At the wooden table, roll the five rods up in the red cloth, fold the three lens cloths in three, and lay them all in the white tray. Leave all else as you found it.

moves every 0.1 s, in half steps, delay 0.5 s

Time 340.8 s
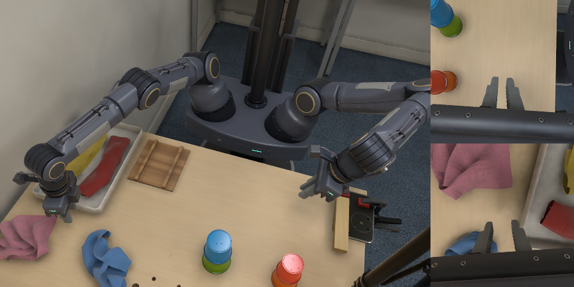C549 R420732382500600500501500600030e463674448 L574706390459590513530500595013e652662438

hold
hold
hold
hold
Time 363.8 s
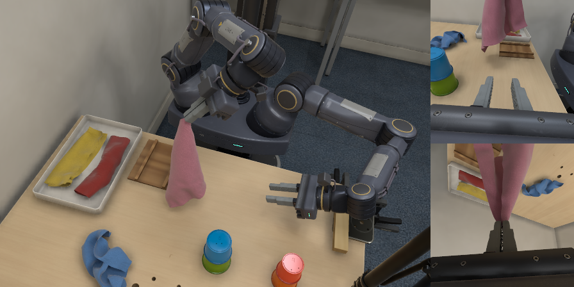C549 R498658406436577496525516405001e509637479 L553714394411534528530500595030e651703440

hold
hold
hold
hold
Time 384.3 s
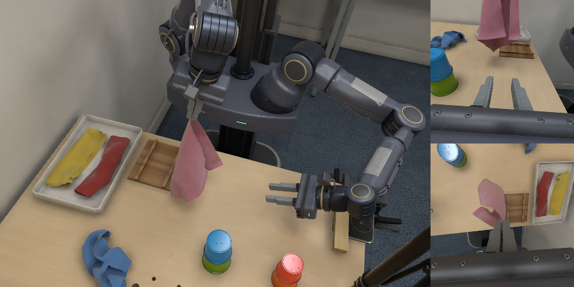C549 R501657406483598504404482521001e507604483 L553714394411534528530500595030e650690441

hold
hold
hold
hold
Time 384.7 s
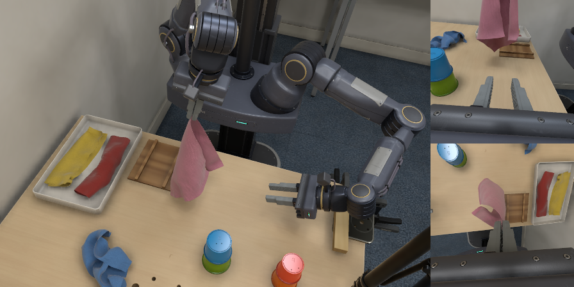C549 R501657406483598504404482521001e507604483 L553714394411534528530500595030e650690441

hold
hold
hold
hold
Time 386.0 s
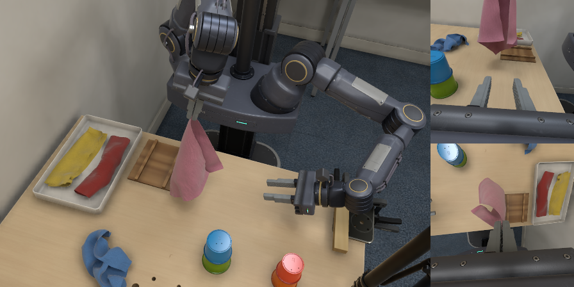C549 R501657406483598504404482521001e507604483 L550712397408531523524500597036e653690446

L446492527502486508500
L447500517500490504500
L453504511499494503500
L464504505
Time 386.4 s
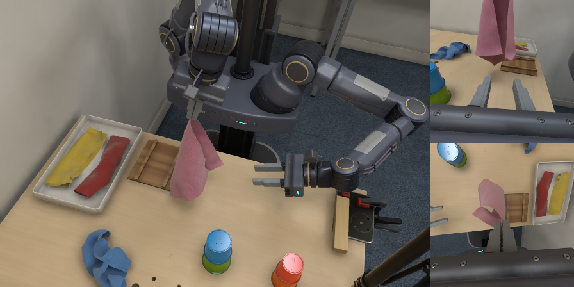C549 R501657406483598504404482521001e507604482 L540706407404526511512501599036e656689450

L471506506
L479504503
L485502502
hold
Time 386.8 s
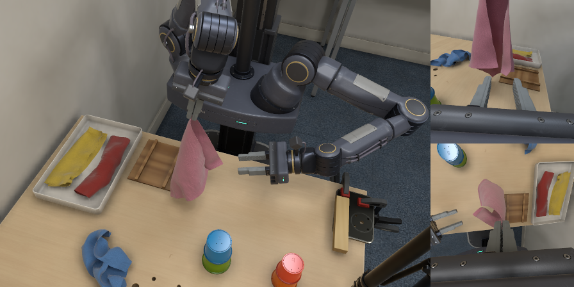C549 R501657406483598504404482521001e507604482 L530705411403523505505500600036e654689447

hold
L499498503
hold
hold
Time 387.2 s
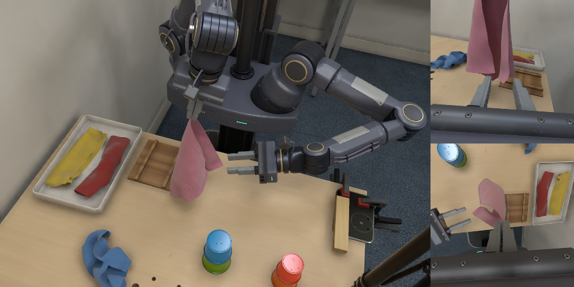C549 R501657406483598504404482521001e507604482 L524707411403522504504500600036e651690443

hold
hold
L495500503500500500494
L488500503
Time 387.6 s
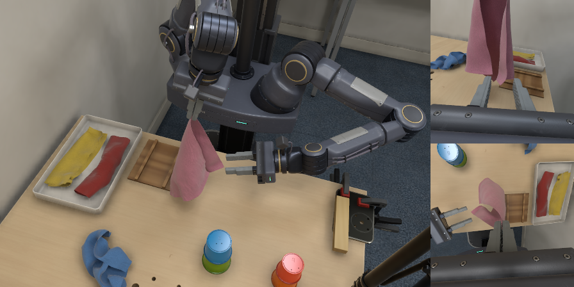C549 R501657406483598504404482521001e507604482 L524707411403522504504500600036e651689443

L481502504
L477504504
L477504504
L477502504
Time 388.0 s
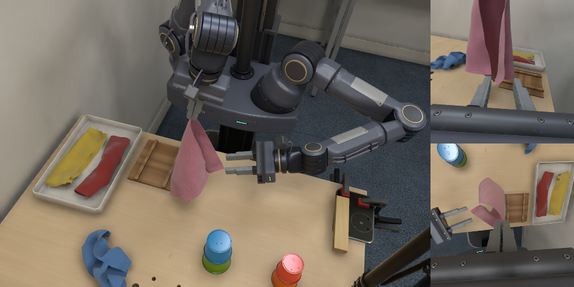C549 R501657406483598504404482521001e507604482 L524707411403522504504500600036e651689443

L481502504
L486502504
hold
hold
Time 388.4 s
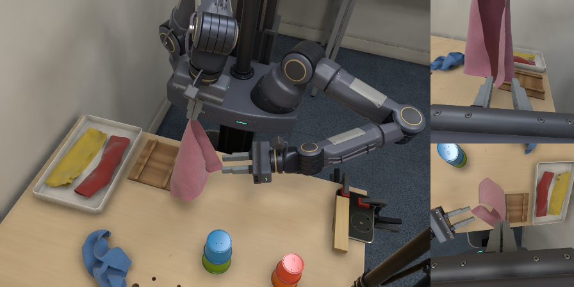C549 R501657406483598504404482521001e507604482 L520708411403522504504500600030e649689439

hold
hold
hold
L498498501500500500494
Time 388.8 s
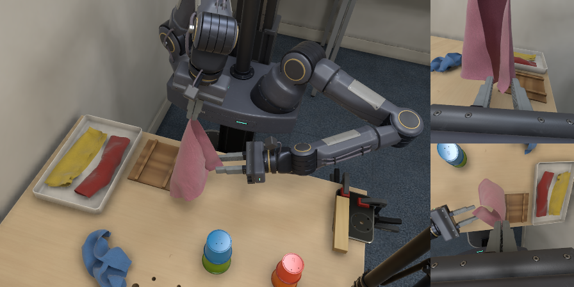C549 R501657406483598504404482521001e507604483 L517708412403522504504500600030e647689437

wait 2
L499498503
L499498503500500500494
hold
L499498503500500500494
hold
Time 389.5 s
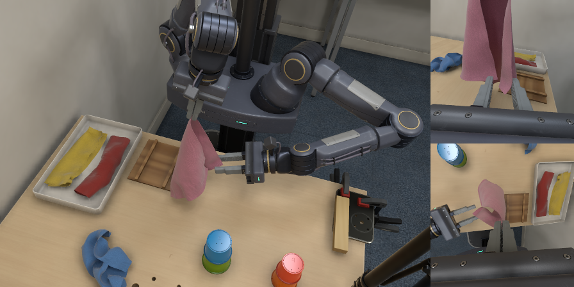C549 R501657406483598504404482521001e507604482 L517708412403522504504500600030e647689437

L499498503499500498496
hold
L499500503500500500497
hold
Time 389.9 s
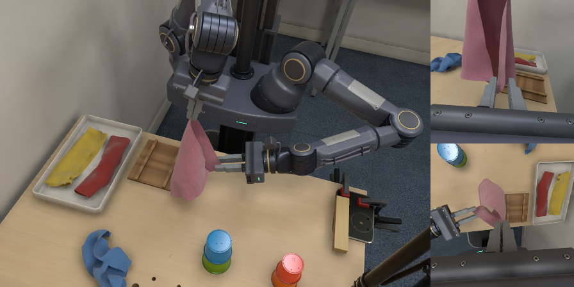C549 R501657406483598504404482521001e507604483 L517708412403522504504500600013e647689437

hold
L498498501
hold
hold
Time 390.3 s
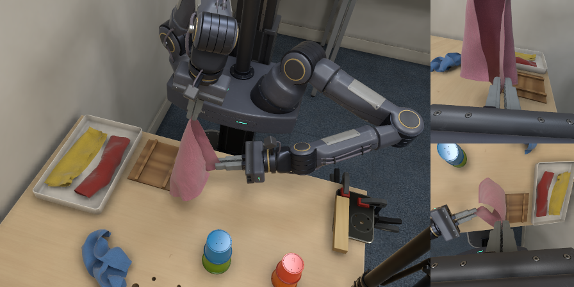C549 R501657406483598504404482521001e507604483 L517708412403523504504500600002e647689437

hold
hold
hold
hold
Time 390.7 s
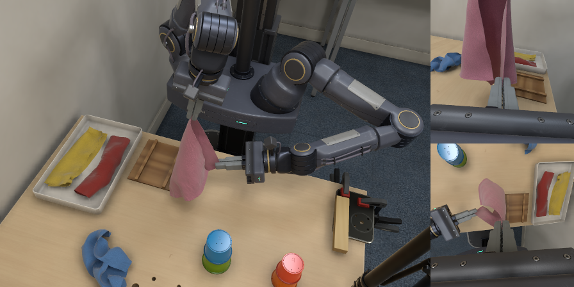C549 R501657406483598504404482521001e507604483 L517708412403522504504500600002e647689437

hold
hold
hold
R498498504501502497500 L501498502499500498500
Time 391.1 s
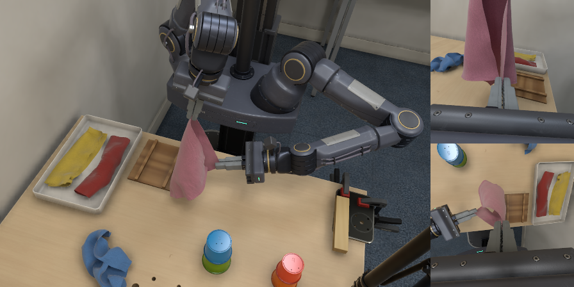C549 R501657406483598504404482521001e507604483 L517708412403522504504500600002e647689437

R497498502501504497500e505504493 L503496501498500497500
R497500502501508495500 L506496499499500494500
R497502502503512494500 L510494497498502492500
R495502503504516491500 L515492494497502488500
